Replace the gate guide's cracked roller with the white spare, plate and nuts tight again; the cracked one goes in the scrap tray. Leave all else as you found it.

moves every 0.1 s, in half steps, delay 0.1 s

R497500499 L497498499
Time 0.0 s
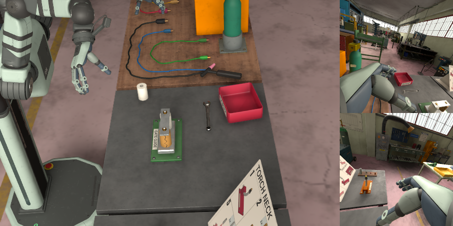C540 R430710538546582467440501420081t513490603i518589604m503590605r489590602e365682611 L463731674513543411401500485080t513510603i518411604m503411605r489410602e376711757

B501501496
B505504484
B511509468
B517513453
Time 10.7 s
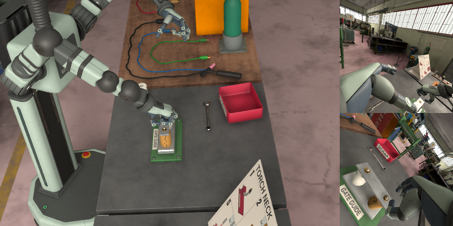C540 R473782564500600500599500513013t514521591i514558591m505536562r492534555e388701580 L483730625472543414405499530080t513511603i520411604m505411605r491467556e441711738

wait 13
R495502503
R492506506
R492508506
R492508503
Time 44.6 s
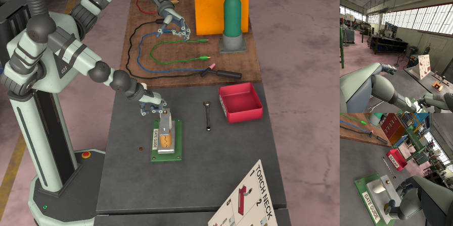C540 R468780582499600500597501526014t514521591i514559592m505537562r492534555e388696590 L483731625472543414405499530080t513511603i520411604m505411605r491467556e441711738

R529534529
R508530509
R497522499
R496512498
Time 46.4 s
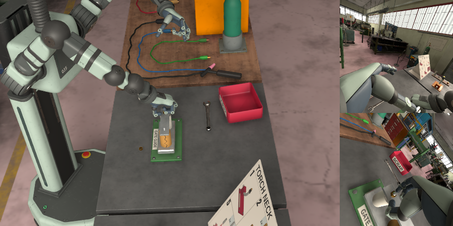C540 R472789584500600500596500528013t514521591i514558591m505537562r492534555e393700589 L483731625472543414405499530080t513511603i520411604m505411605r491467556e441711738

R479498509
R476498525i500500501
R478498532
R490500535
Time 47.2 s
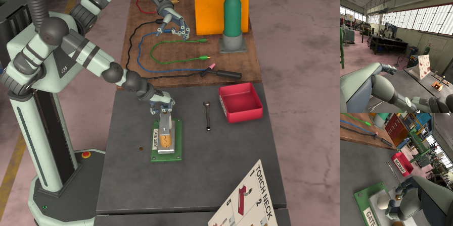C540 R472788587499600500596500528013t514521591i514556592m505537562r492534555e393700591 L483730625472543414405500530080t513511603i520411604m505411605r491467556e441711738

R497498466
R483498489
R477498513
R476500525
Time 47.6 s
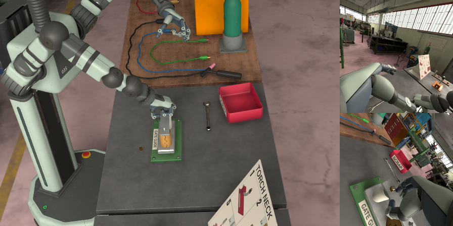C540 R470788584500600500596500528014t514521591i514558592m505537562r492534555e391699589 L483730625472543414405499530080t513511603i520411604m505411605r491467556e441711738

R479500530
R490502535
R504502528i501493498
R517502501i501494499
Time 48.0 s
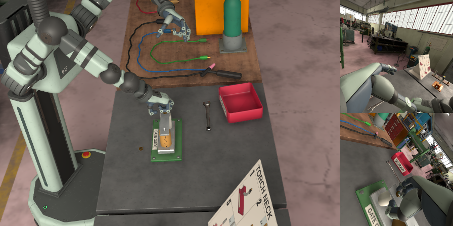C540 R470788589500600500596500528014t514521591i514559592m505537562r492534555e391698592 L483730625472543414405500530080t513511603i520411604m505411605r491467556e441711738

R523500473i500498499
R512500461
R497498466i500501501
R483498489i500501501
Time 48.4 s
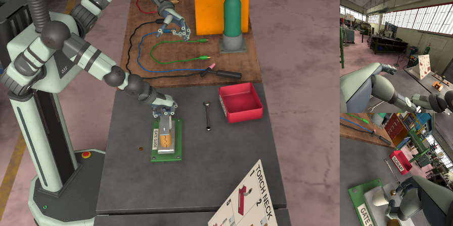C540 R473789583499600500596500528013t514521591i514557591m505537562r492534555e393700589 L483731624472543414405499530080t513511603i520411604m505411605r491467556e441711738

R477498513
R476500525i500501500
R479500530
R490502535
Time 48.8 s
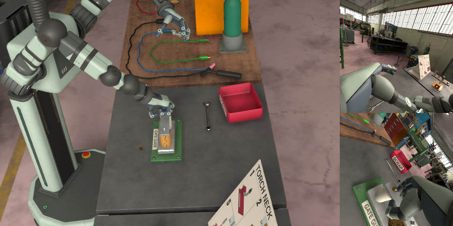C540 R470788586500600500596500527017t514521591i513564593m505537562r492534555e390698591 L483731624472543414405499530080t513511603i520411604m505411605r491467556e441711738

R504502528i501493499
R517500501i501494499
R523500473i500498500
R512500461
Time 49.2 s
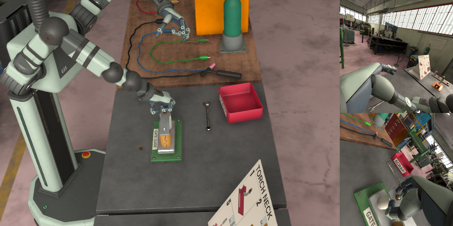C540 R472788587499600500596500528013t514521591i514557591m505537562r492534555e393700591 L483730625472543414405500530080t513511603i520411604m505411605r491467556e441711738

R496500464i500501500
R483498489
R477498513
R476498525
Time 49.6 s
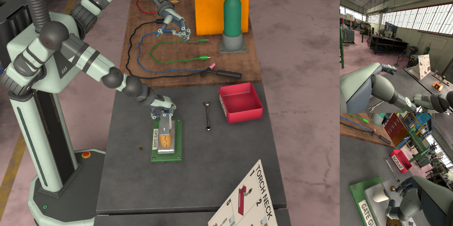C540 R470788584500600500596500528014t514521591i514558591m505537562r492534555e391699589 L483730625472543414405499530080t513511603i520411604m505411605r491467556e441711738

R478500529
R490502535
R504502528i501492499
R517500501i501494499
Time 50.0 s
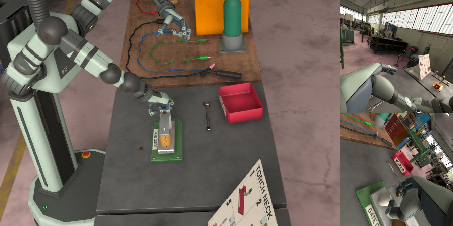C540 R470788589500600500596500528014t514521591i514559591m505537562r492534555e391698593 L483730625472543414405500530080t513511603i520411604m505411605r491467556e441711738

R523500473i500498500
R512500461i500501500
R497500466
R483498489
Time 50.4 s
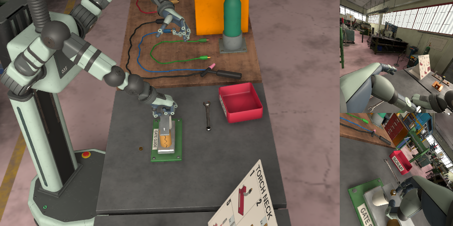C540 R473789583500600500596500528013t514521591i514557591m505537562r492534555e393700589 L483731625472543414405499530080t513511603i520411604m505411605r491467556e441711738

R476498511
R476498525
R479500530
R490502535
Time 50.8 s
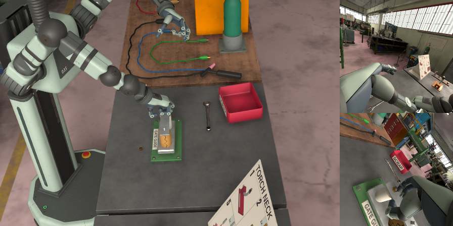C540 R469788586500600500596500527017t514521591i513564593m505537562r492534555e390698591 L483731624472543414405499530080t513511603i520411604m505411605r491467556e441711738

R504502528i501492499
R517500501i501494499
R523500473i500498500
R511500459i500501500
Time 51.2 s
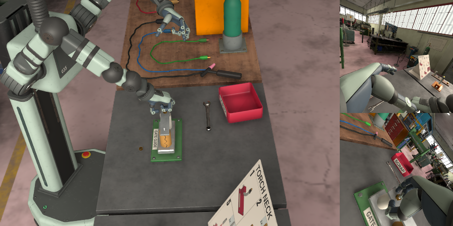C540 R472788587499600500596500528013t514521591i514556591m505537562r492534555e393700591 L483730625472543414405500530080t513511603i520411604m505411605r491467556e441711738

R496500464
R483498489
R477498513
R476498525
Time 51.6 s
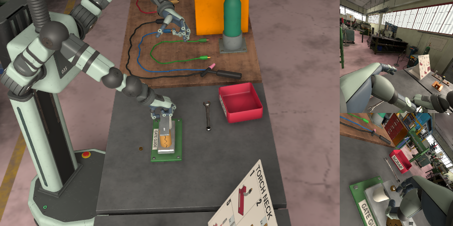C540 R470788584500600500596500528014t514521591i514558592m505537562r492534555e391699589 L483730625472543414405499530080t513511603i520411604m505411605r491467556e441711738

R479500530
R491502537
R504502531i501492499
R517500501i501493499
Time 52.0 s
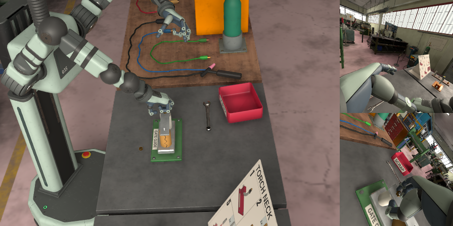C540 R470788589500600500596500528014t514521591i514559592m505537562r492534555e391698593 L483730625472543414405500530080t513511603i520411604m505411605r491467556e441711738

R523500473i500497500
R511502459i500501500
R497500466
R483498489
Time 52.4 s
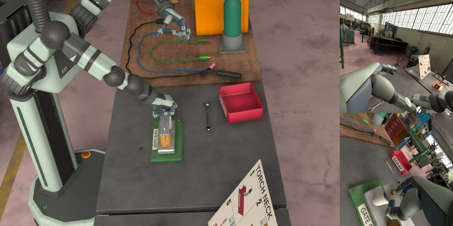C540 R472789583500600500596500528013t514521591i514557591m505537562r492534555e392700589 L483731625472543414405499530080t513511603i520411604m505411605r491467556e441711738

R477498513
R476498525
R479500530
R490502535
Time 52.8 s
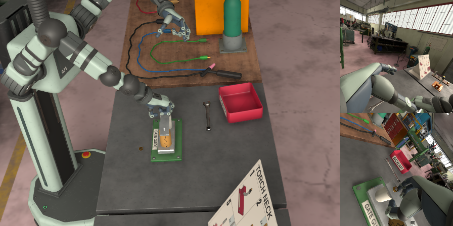C540 R469788586500600500596500527017t514521591i513565593m505537562r492534555e390698591 L483731624472543414405499530080t513511603i520411604m505411605r491467556e441711738

R504502528i501492499
R517500501i501494499
R523500473
R512500461i500500499
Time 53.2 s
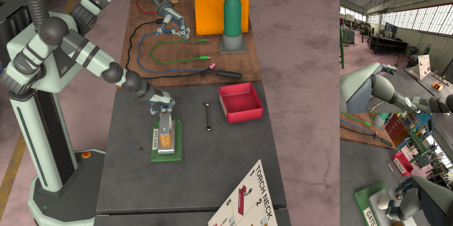C540 R472788587499600500596500528013t514521591i514557591m505537562r492534555e393700591 L483730625472543414405500530080t513511603i520411604m505411605r491467556e441711738

R496500464i500501500
R483498489
R477498513t500499500
R477498527
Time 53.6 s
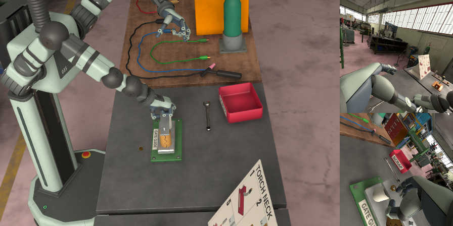C540 R470788584500600500596500528014t514521591i514558591m505537562r492534555e391699589 L483730625472543414405499530080t513511603i520411604m505411605r491467556e441711738

R479498530
R491502537
R504502531i501492499
R518500502i501494499
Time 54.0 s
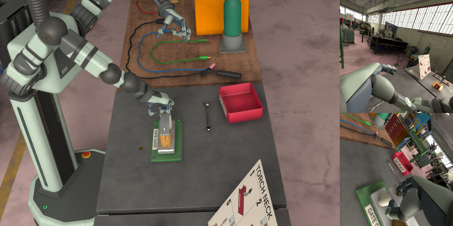C540 R470788589500600500596500528014t514521590i514559591m505537562r492534555e391698593 L483730625472543414405500530080t513511603i520411604m505411605r491467556e441711738

R527500480
R519502478i500501500
hold
hold
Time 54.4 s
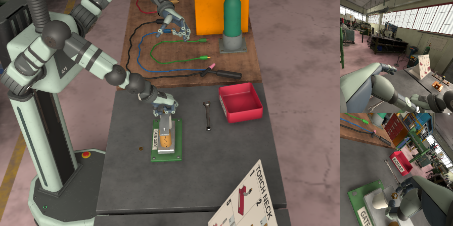C540 R474789586499600501596500528013t514521590i514557591m505537562r492534555e393700591 L483731624472543414405499530080t513511603i520411604m505411605r491467556e441711738

hold
R497498499
hold
R494498492
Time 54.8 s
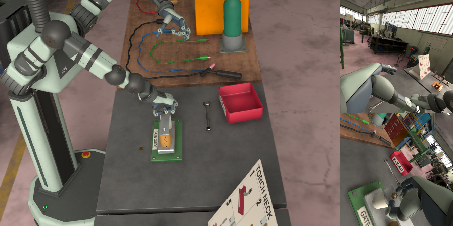C540 R474788586500600500596500528014t514521590i514558591m505537562r492534555e393700591 L483730625472543414405499530080t513511603i520411604m505411605r491467556e441711738

R487498477
R481496479
R479498497
R478498517
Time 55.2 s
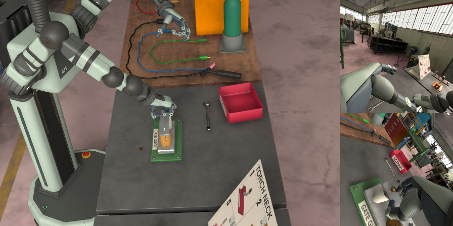C540 R471788583500600500596500528014t514521590i514558591m505537562r492534555e392699589 L483730625472543414405499530080t513511603i520411604m505411605r491467556e441711738

R475498528
R483500535
R497500535i501493498
R512500514i501492498
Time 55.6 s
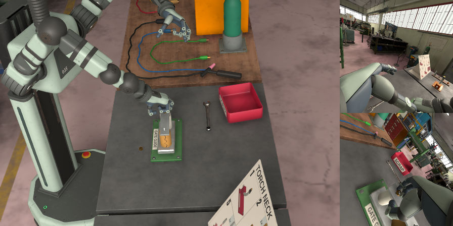C540 R469788589500600500596500528015t514521591i514560592m505537562r492534555e391697593 L483730625472543414405499530080t513511603i520411604m505411605r491467556e441711738

R523500485
R519500463i500499500
R504500459i500501501
R490498478
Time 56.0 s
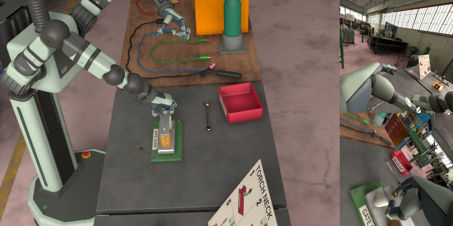C540 R473788584499600500596500528013t514521591i514557591m505537562r492534555e392700589 L483731625472543414405499530080t513511603i520411604m505411605r491467556e441711738

R481496503
R475496521
R475498528
R484502534
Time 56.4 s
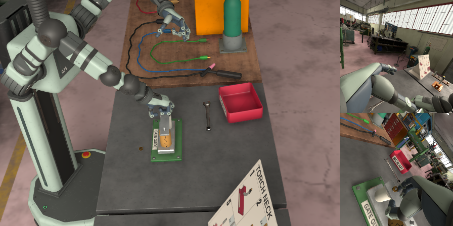C540 R469788585500600500596500527017t514521590i513564593m505537562r492534555e390698591 L483731624472543414405499530080t513511603i520411604m505411605r491467556e441711738

R497502535i501492498
R510500512i501492498
R522498483i500497499
R519500463i500501500
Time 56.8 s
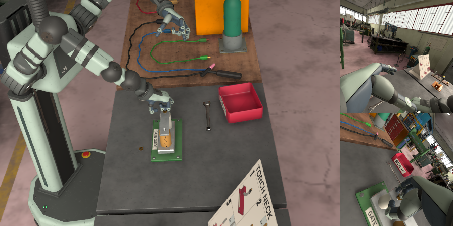C540 R471788588500600500596500528013t514521591i514556591m505537562r492534555e392699592 L483730625473542414405500530080t513511603i520411604m505411605r491467556e441711738

R504500462
R490498478
R479496502
R475496521
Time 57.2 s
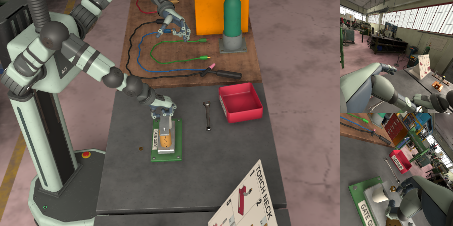C540 R471788583499600500596500528014t514521591i514558592m505537562r492534555e391699589 L483731625472543414405499530080t513511603i520411604m505411605r491467556e441711738

R475498528
R484500534
R497500535i501492498
R513500513i501491498
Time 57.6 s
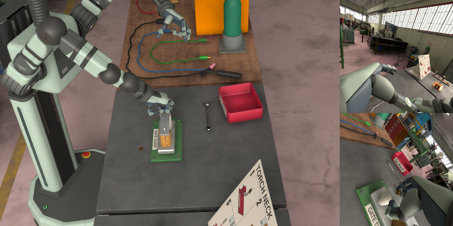C540 R469788589500600500596500528015t514521590i514560592m505537562r492534555e390697593 L483731625472543414405499530080t513511603i520411604m505411605r491467556e441711738

R522500483i500497499
R519500463
R504500462i500501500
R488498479
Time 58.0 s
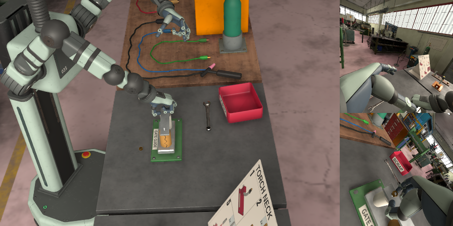C540 R473788584499600500596500528013t514521591i514557591m505537562r492534555e392700589 L483731625472543414405499530080t513511603i520411604m505411605r491467556e441711738

R479496502
R477496520
R477498527
R483500535
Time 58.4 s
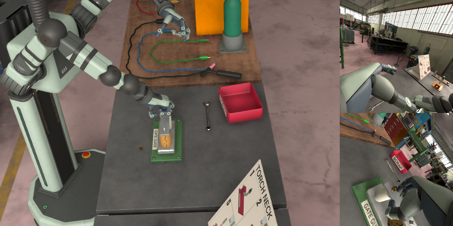C540 R469788585500600500596500527017t514521590i513563593m505537562r492534555e390698591 L483731624472543414405499530080t513511603i520411604m505411605r491467556e441711738

R496502538
R510500515i501491498
R521498484i500497499
R519500463i500499500
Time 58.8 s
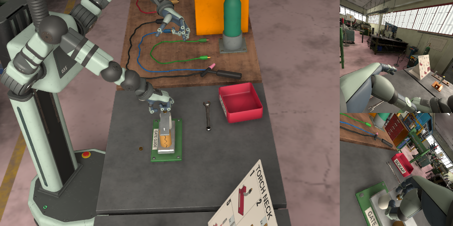C540 R471787588500600500596500528014t514521590i514557591m505537562r492534555e392699592 L483730625473542414405500530080t513511603i520411604m505411605r491467556e441711738

R505500461i500501500
R490498478
R481496503
R477496520
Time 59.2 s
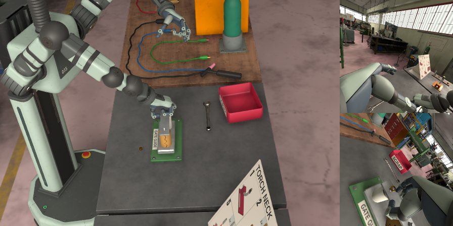C540 R471788583500600500596500528014t514521591i514558591m505537562r492534555e391699589 L483731625472543414405499530080t513511603i520411604m505411605r491467556e441711738

R474498527
R482502534
R497502535i501493499
R512500514i501491498
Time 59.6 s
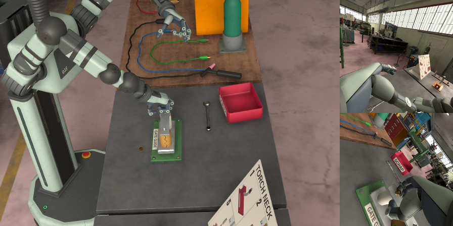C540 R469788589500600500596500528015t514521590i514560592m505537562r492534555e390697592 L483731625472543414405499530080t513511603i520411604m505411605r491467556e441711738

R522498486
R517500465i500499500
R505500461i500501500
R490498478
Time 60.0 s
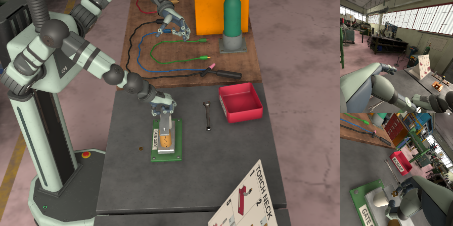C540 R472788584499600500596501528013t514521591i514557591m505537562r492534555e392700589 L483731625472543414405499530080t513511603i520411604m505411605r491467556e441711738

R481496503i500501500
R477496520499500498500
R475498528
R483500535
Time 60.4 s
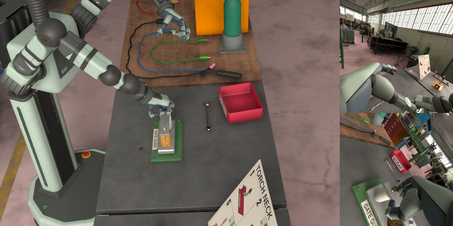C540 R469787585501600500596499527017t514521590i513564593m505537562r492534555e390697591 L483731624472543414405499530080t513511603i520411604m505411605r491467556e441711738

R496502538i501493498
R512500514i501491498
R522498483i500497499
R519500463i500500501
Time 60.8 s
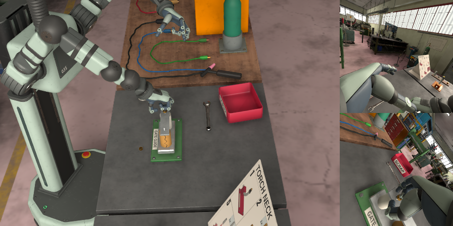C540 R471787588500600500596500528014t514521591i514557591m505537562r492534555e392698592 L483730625473542414405500530080t513511603i520411604m505411605r491467556e441711738

R505500461i500501500
R489498476
R479498502i500501500
R475496521
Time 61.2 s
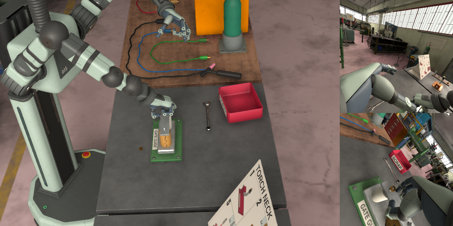C540 R471788583500600500596500528014t514521591i514557591m505537562r492534555e391699589 L483731625472543414405499530080t513511603i520411604m505411605r491467556e441711738

R475498528
R483500533
R497502531i501492498
R513498508i501492498
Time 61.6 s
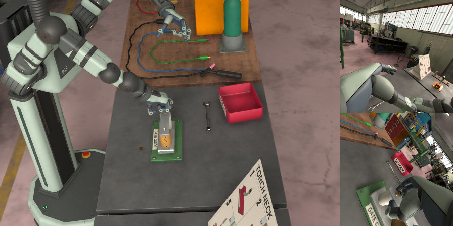C540 R469787589500600500596500528015t514521590i514559592m505537562r492534555e390697593 L483730625472543414405499530080t513511603i520411604m505411605r491467556e441711738

R524498482i500497499
R520500465i500501500
R505500463i500502500
R488498479
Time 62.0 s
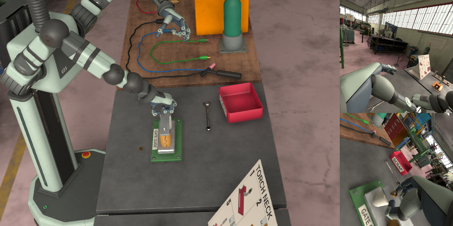C540 R473788584500600500596500528014t514521591i514558591m505537562r492534555e392700589 L483731625472543414405499530080t513511603i520411604m505411605r491467556e441711738

R479498502
R475496521
R475498528
R483500533i500497500
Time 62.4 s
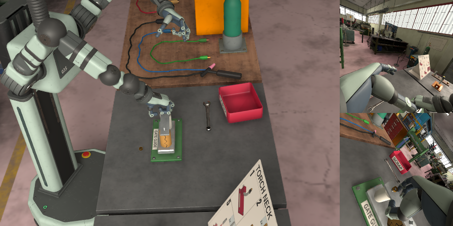C540 R469787586501600500596499528018t514521590i513565593m505537562r492534555e390697591 L483731625472543414405499530080t513511603i520411604m505411605r491467556e441711738

R497500528i501492499
R513498508i501493499
R524500482i500498499
R520502472
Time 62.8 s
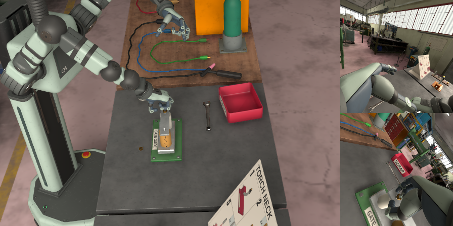C540 R471787588500600500596500528014t514521591i514557591m505537562r492534555e392698592 L483730625472543414405500530080t513511603i520411604m505411605r491467556e441711738

R510500482i500501500
hold
hold
hold
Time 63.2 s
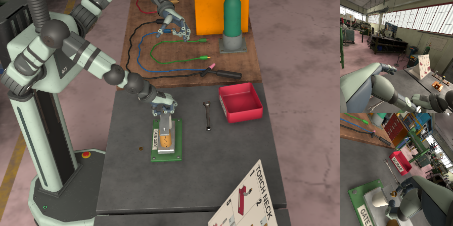C540 R473787586500600500596500528014t514521591i514557591m505537562r492534555e392699591 L483730625472543414405499530080t513511603i520411604m505411605r491467556e441711738

hold
R496502486
R492502477
R486500490
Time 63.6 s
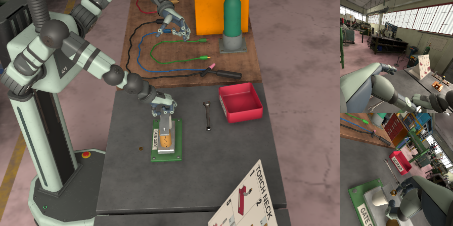C540 R472788583500600500596500528014t514521590i514557591m505537562r492534555e392700589 L483731625472543414405499530080t513511603i520411604m505411605r491467556e441711738

R479498512
R476498525
R477498530
R489500531
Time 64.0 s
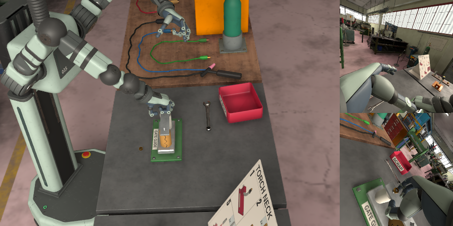C540 R469787587500600500596500528017t514521590i514563593m505537562r492534555e390697592 L483731625472543414405499530080t513511603i520411604m505411605r491467556e441711738

R508500519i501493498
R521500496
R522500471i500499500
R511500462i500501501
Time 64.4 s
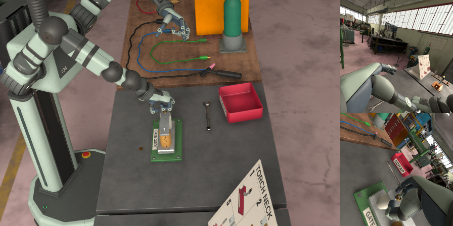C540 R472787587500600500596500528014t514521591i515557591m505537562r492534555e392699591 L483730625472543414405499530080t513511603i520411604m505411605r491467556e441711738

R495498467
R483496489i500501500
R477496513
R476498525
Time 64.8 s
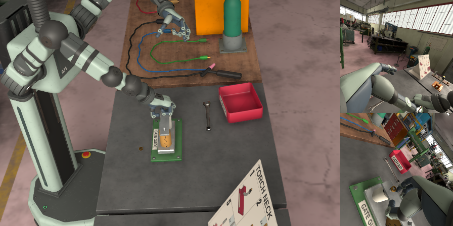C540 R470787584500600500596500528015t514521591i514559592m505537562r492534555e391698590 L483730625472543414405499530080t513511603i520411604m505411605r491467556e441711738

R478500529
R489502531i501494499
R506500520i501492498
R523498499i500497499
